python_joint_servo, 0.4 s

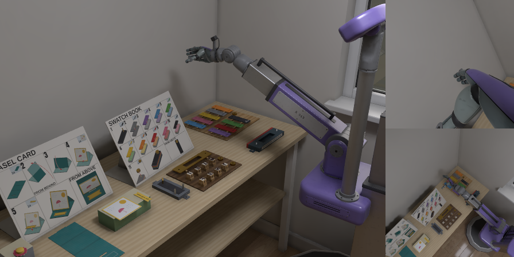R joints -3 117 122 -5 -42 85, 807 57 431, 76 58 -29, 60 -80 -2, 93, tips 15 -27 114, 21 120 109, 4 121 113, -13 120 110, -29 115 88. Torso joints 500. Base. Camera -493 1775 1135, 53 -72 -45, -81 -59 0
arm.servo_j([-0.048, 2.050, 0.122, -0.093, -0.728, 1.490])
arm.gripper.move(0.093)
arm.move_thumb(0.015, -0.027, 0.114)
arm.move_index(0.021, 0.120, 0.109)
arm.move_middle(0.004, 0.121, 0.113)
arm.move_ring(-0.013, 0.120, 0.110)
arm.move_little(-0.029, 0.115, 0.088)
torso.move(0.500)
base.move(0.000, 0.000, 0.000)

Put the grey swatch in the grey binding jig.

arm.servo_j([0.067, 1.959, 0.142, -0.003, -0.837, 0.979])
arm.move_thumb(0.015, -0.023, 0.116)
arm.move_index(0.021, 0.118, 0.110)
arm.move_middle(0.004, 0.119, 0.113)
arm.move_ring(-0.013, 0.119, 0.111)
arm.move_little(-0.029, 0.114, 0.089)
